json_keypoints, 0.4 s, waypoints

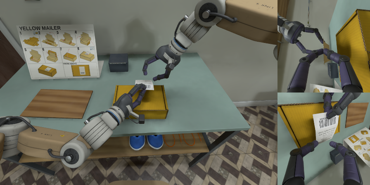R 522 -53 174, 11 49 -87, 18 85 50, 31, tips 0 -23 146, 0 24 146. L 448 -19 163, 81 -57 -12, -14 0 -99, 0, tips 0 5 145, 0 -5 145. Base. Head 0 47. Camera 106 0 518, 68 0 -74, 0 -100 0
{"right": {"points": [509.6, -111.4, 278.3, 517.7, -74.3, 161.7, 526.7, -31.3, 187.0], "thumb": [0.0, -23.5, 146.1], "index": [0.0, 23.8, 146.3]}, "left": {"points": [351.0, 49.7, 177.3, 447.0, -19.0, 153.6, 449.8, -19.1, 173.4], "thumb": [0.0, 5.0, 144.7], "index": [0.0, -4.9, 145.0]}, "base": [0.0, 0.0, 0.000], "head": [-0.001, 0.822]}

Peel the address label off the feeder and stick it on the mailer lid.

{"right": {"points": [501.8, -84.2, 267.2, 509.9, -46.9, 150.6, 519.1, -4.1, 176.0], "thumb": [0.0, -24.3, 146.1], "index": [0.0, 23.4, 146.4]}, "left": {"points": [352.5, 47.5, 164.1, 443.0, -21.4, 124.7, 449.2, -21.4, 143.7], "thumb": [0.0, -22.7, 124.9], "index": [0.0, 34.9, 113.2]}, "base": [-0.3, 0.1, 0.000], "head": [0.001, 0.821]}
